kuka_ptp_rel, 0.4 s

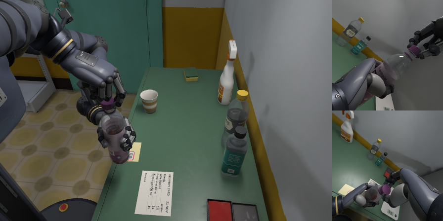R joints 121 10 -94 119 -98 87 -73, 399 53 1180, 0 0 -100, 100 3 0, 23, tips 14 28 124, 24 66 125, 5 66 125, -11 43 56, -22 42 51. L joints 41 56 -90 132 117 42 15, 405 25 1061, 21 -98 -1, -98 -21 -6, 30, tips 16 -25 123, 21 -71 124, 4 -68 123, -12 -71 122, -27 -75 109. Torso joints 764. Camera 594 -354 1506, -10 76 -65, 99 11 -2

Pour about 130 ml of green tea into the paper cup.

R: PTP_REL {A1 0.20, A2 -0.03, A3 0.26, A4 -0.16, A5 0.33, A6 0.16, A7 -0.16}
R: GRIP(8.7)
R: SET_thumb({thumb_x -1.0, thumb_y -8.0, thumb_z 5.0})
R: SET_index({index_x 0.0, index_y 4.0, index_z 2.0})
R: SET_middle({middle_x 1.0, middle_y 4.0, middle_z 2.0})
L: PTP_REL {A1 -0.01, A2 0.03, A3 0.01, A4 -0.01, A5 -0.04, A6 -0.02, A7 0.06}
L: GRIP(15.0)
